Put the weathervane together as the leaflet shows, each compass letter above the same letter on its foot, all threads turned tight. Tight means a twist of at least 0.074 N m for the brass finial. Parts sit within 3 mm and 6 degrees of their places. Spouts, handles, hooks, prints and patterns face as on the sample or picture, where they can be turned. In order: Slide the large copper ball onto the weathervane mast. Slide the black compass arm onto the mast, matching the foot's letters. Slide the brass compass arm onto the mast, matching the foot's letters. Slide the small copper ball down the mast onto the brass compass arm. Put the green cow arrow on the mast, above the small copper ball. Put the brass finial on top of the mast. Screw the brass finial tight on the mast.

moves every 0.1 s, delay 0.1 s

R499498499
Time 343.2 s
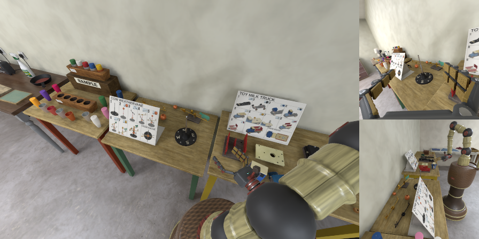C547 R562670349454507589588520544132e596561289

B501502499
B504507495
R499499498 B508514490
B512521486
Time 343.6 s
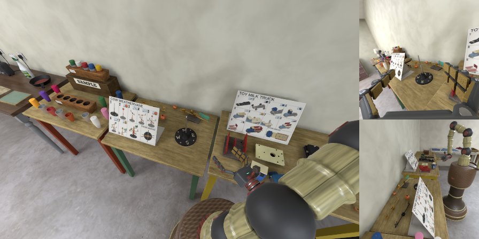C547 R561670350454507589588520544132e596561290

B516527481
B521534476
B525540472
B528545469
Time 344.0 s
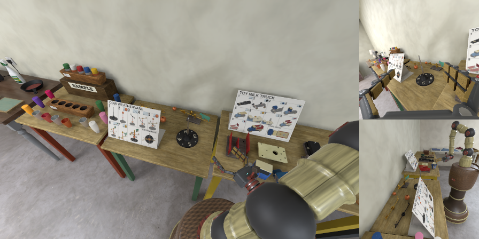C547 R561670349454507589588520544132e595561290

B530550465
B533554462
B536557460
B538560458
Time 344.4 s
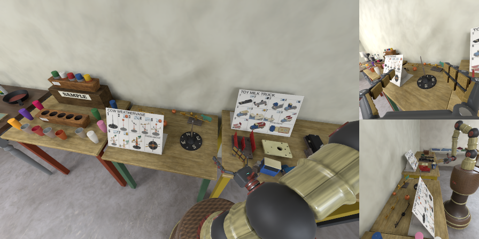C547 R561670350454507589588520544132e599561290

B539562456
B539563456
B540564456
B540564456
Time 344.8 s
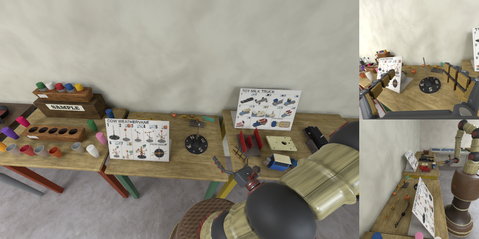C547 R562670349454507589588520544132e600561290

B539562456
B537560457
B536557459
B534554462
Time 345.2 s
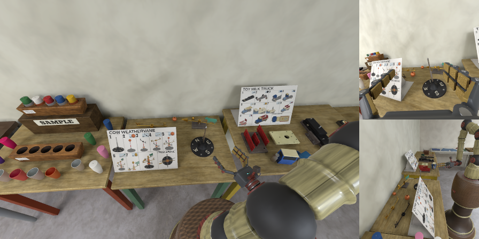C547 R562670349454507589588520543132e600561289

B531550465
B527545469
B524539473
B520534476
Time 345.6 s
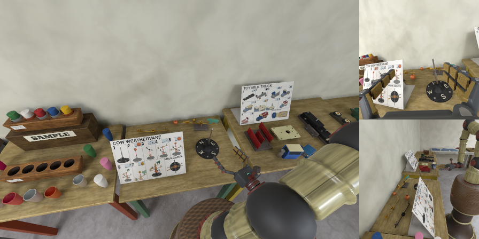C547 R562670349454507589588520543132e600561289

B517528480
B513521485
B508514491
B504507496
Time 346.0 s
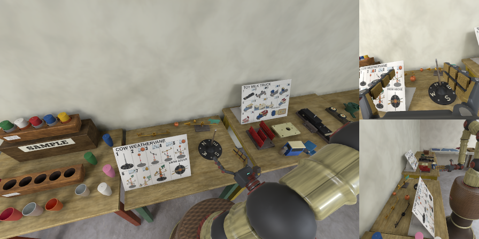C547 R562670349455507589588520543132e598561289

hold
hold
R500499500
hold
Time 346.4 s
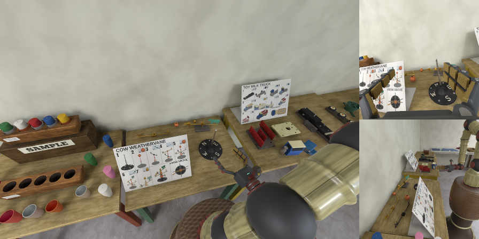C547 R562670349454507589588520543132e596561289

hold
hold
hold
hold
R501501503500497499469
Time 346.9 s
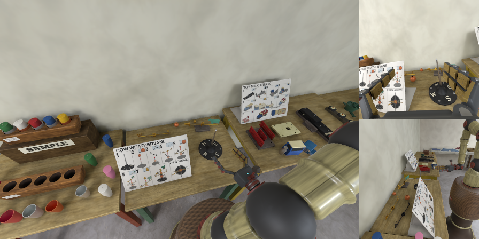C547 R561670349454507589588520544132e596561289

R503504509500494499500
R505509515499488498500
R505514518498482497500
R503518516497476495500
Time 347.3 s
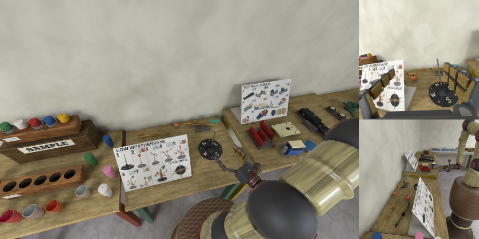C547 R563672353447508584584519551132e598563294

R499520512497472494500
R496521507497471493500
R493521503497471493500
R490521499497471492500
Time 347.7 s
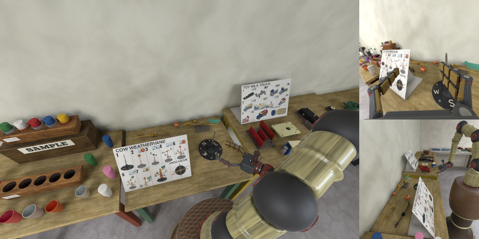C547 R563682359417517553555517582105e600570308

R488521497498470491500
R487522496499470491500
R486523495499471491500
R483525493500471491500
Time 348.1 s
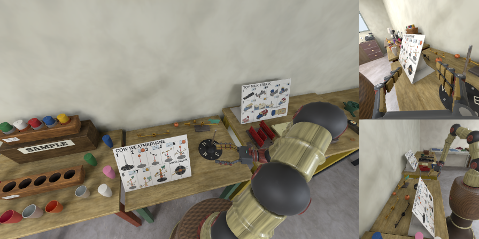C547 R559691358405527517522515596101e598574319

R481526493501471490500
R478528494503472489500
R477529496504474488500
R475529500505480489500
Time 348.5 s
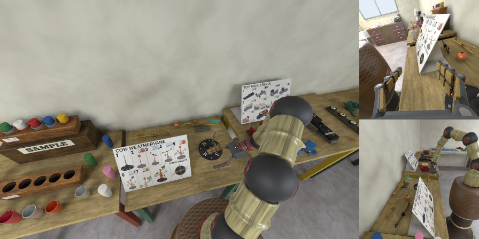C547 R551702356411540478483515597101e588580333

R475528507505488490500
R475526516505500491500
R475524525505510491500
R476520532504520492500
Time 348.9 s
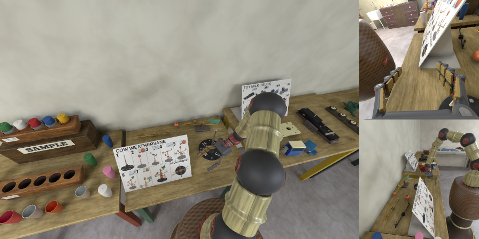C547 R540716360423555467469513594101e575583342

R478516537504527494500
R480512540503531495500
R482508540502533495500
R483504540502533496500
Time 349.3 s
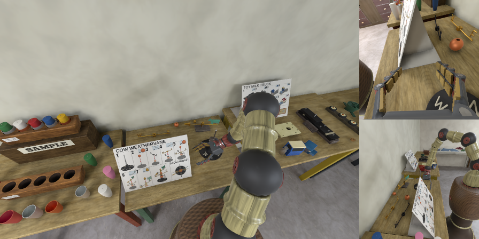C547 R532723374422562493500511599101e572583342

R483502540502533496500
R483499541501532495500
R481496541500531495500
R478491538500526495500
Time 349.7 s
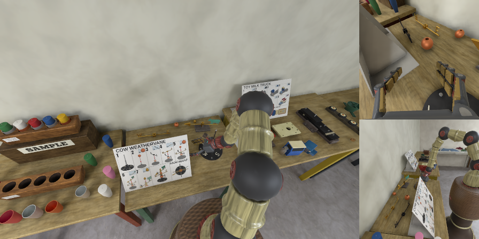C547 R525725392431567527543509590101e564580339

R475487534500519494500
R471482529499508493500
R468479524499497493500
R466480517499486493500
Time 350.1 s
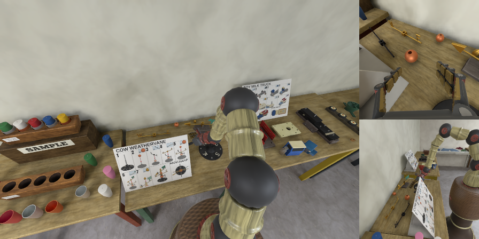C547 R516721407446573542565505576101e549574337

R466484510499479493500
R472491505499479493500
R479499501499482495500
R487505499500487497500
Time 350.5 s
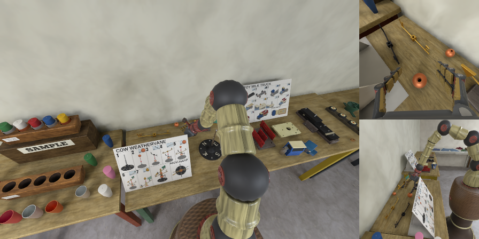C547 R502715412446579527545501589101e541570340

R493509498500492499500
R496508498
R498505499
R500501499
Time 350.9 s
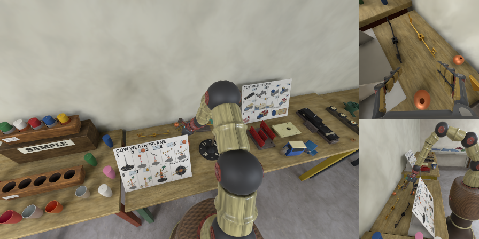C547 R498719412445581519533500594101e539573344

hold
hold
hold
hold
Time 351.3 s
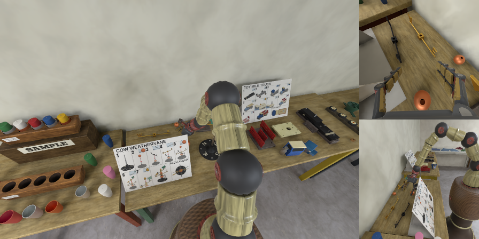C547 R498719412445581519533500594101e539574344

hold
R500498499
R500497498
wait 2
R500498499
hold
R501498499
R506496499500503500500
